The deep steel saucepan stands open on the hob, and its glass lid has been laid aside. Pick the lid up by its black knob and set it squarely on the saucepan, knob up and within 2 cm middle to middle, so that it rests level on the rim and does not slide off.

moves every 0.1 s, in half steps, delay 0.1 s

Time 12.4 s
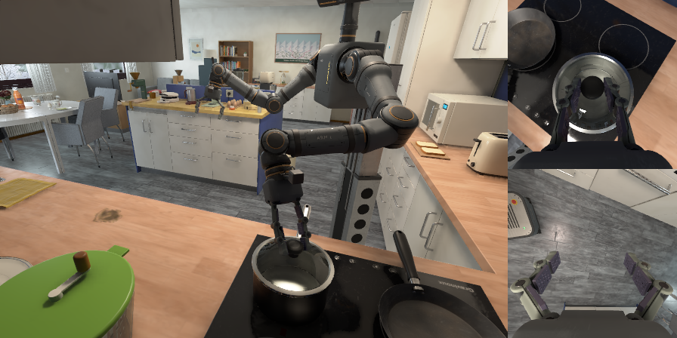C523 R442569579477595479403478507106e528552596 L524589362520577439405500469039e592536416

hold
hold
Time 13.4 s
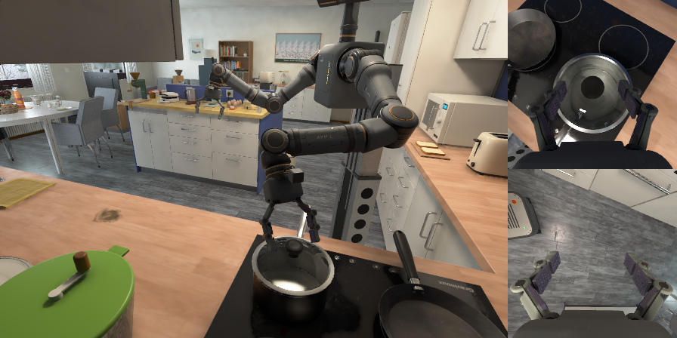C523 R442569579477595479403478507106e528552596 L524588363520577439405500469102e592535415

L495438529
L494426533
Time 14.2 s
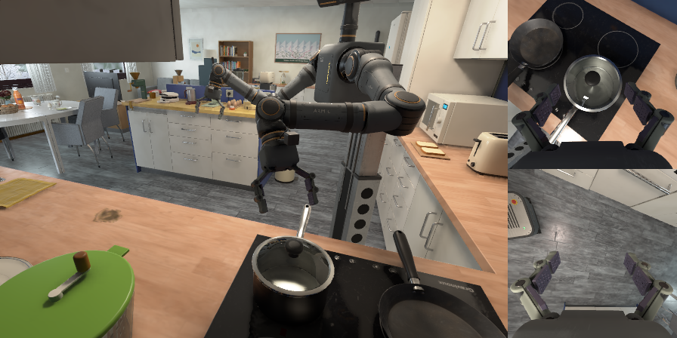C523 R442569579477595479403478507106e528552596 L521571370520577439405500469106e591526412

hold
hold
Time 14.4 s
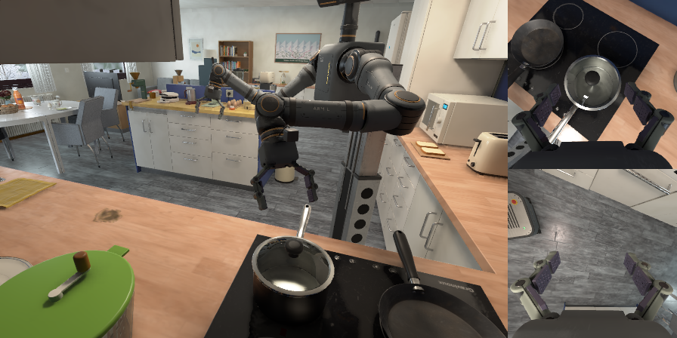C523 R442569579477595479403478507106e528552595 L521570371520577439405500469106e591527412

hold
L506496502
hold
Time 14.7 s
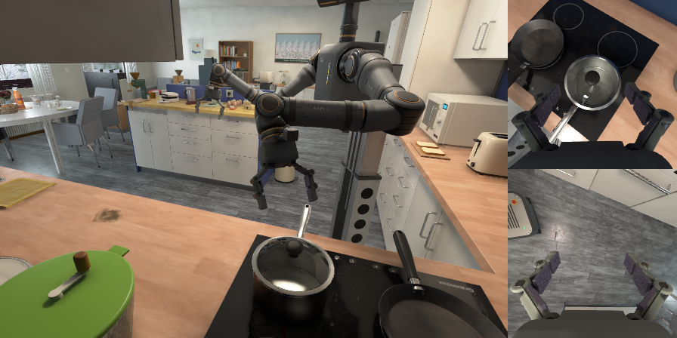C523 R442569579477595479403478507106e528552596 L521570371520577439405500469106e591527412

hold
hold
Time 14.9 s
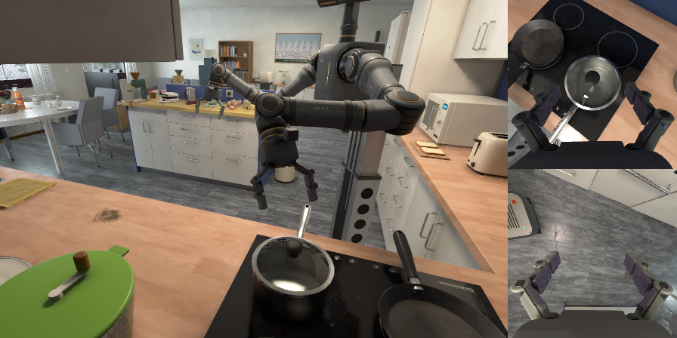C523 R442569579477595479403478507106e528552596 L521570371520577439405500469106e591526412

hold
hold
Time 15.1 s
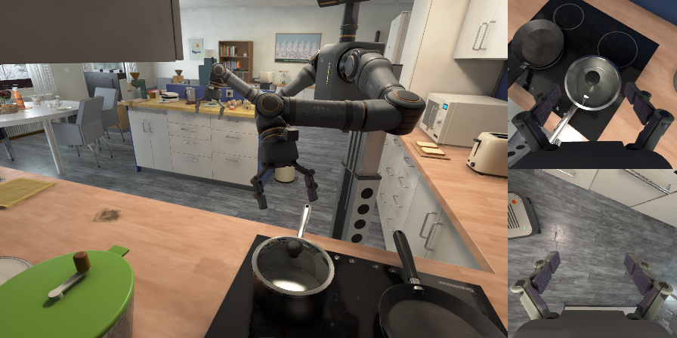C523 R442569579477595479403478507106e528552596 L521570371520577439405500469106e591526412

hold
hold
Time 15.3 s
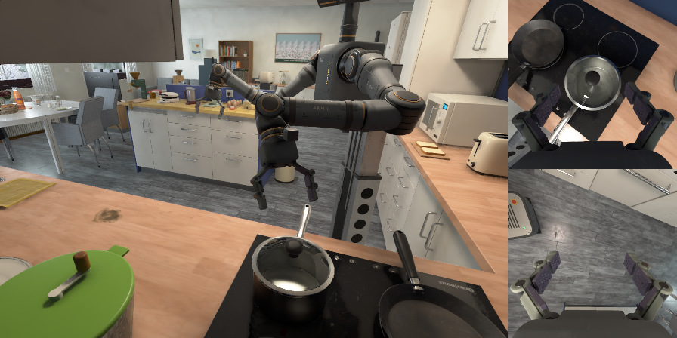C523 R442569579477595479403478507106e528552596 L521570371520577439405500469106e591526412

hold
hold
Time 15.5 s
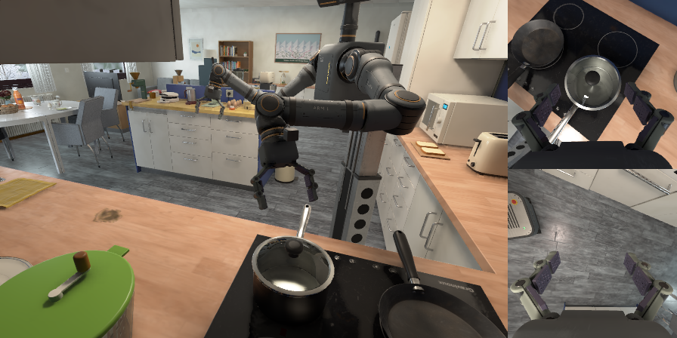C523 R442569579477595479403478507106e528552596 L521570371520577439405500469106e591526412

hold
hold
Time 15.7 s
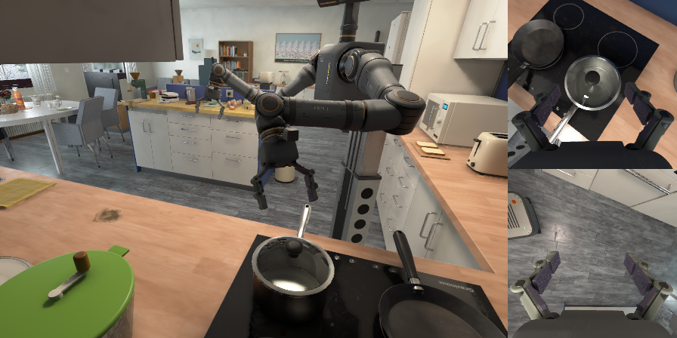C523 R442569579477595479403478507106e528552596 L521570371520577439405500469106e591526412

done
